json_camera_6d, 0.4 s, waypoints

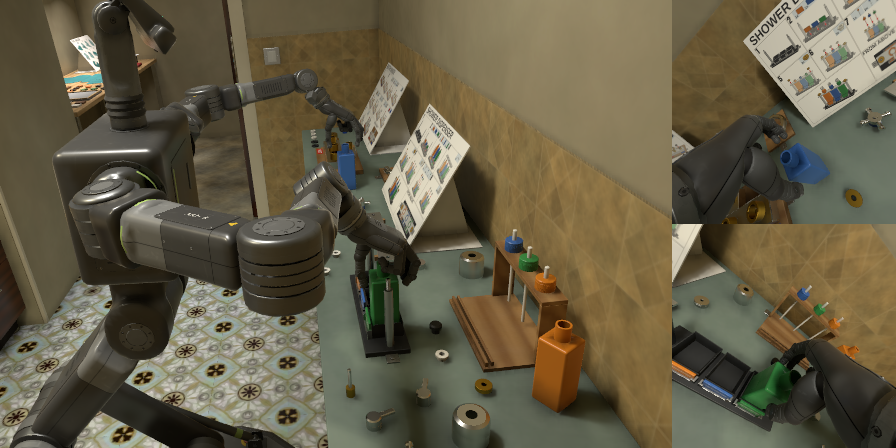R 90 101 993, 7 91 42, 99 -10 6, 62, tips 15 8 125, 24 85 125, 7 85 126, -10 40 65, -21 39 59. L 23 -253 1670, 7 90 43, -100 9 -2, 71, tips 15 -4 125, 23 -90 126, 6 -90 125, -10 -40 66, -21 -39 60. Base. Camera 1470, -7 -90 -43
{"right": {"position": [0.090, 0.101, 0.993], "rotation": [-0.094, -0.412, 0.906, 0.993, -0.100, 0.057], "gripper": 0.062, "thumb": [0.015, 0.008, 0.125], "index": [0.024, 0.085, 0.125], "middle": [0.007, 0.085, 0.126], "ring": [-0.010, 0.040, 0.065], "little": [-0.021, 0.039, 0.059]}, "left": {"position": [0.023, -0.253, 1.670], "rotation": [0.055, 0.430, -0.901, -0.996, 0.086, -0.020], "gripper": 0.071, "thumb": [0.015, -0.004, 0.125], "index": [0.023, -0.090, 0.126], "middle": [0.006, -0.090, 0.125], "ring": [-0.010, -0.040, 0.066], "little": [-0.021, -0.039, 0.060]}, "base": [0.000, 0.000, 0.000]}

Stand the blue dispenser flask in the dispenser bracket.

{"right": {"position": [0.090, 0.091, 0.987], "rotation": [-0.094, -0.412, 0.906, 0.993, -0.100, 0.057], "gripper": 0.062, "thumb": [0.015, 0.008, 0.125], "index": [0.024, 0.085, 0.125], "middle": [0.007, 0.085, 0.126], "ring": [-0.010, 0.040, 0.065], "little": [-0.021, 0.039, 0.059]}, "left": {"position": [0.030, -0.230, 1.684], "rotation": [0.124, 0.422, -0.898, -0.990, 0.116, -0.082], "gripper": 0.053, "thumb": [0.015, -0.014, 0.125], "index": [0.023, -0.079, 0.126], "middle": [0.006, -0.078, 0.125], "ring": [-0.010, -0.040, 0.066], "little": [-0.021, -0.039, 0.060]}, "base": [0.000, 0.000, 0.000]}
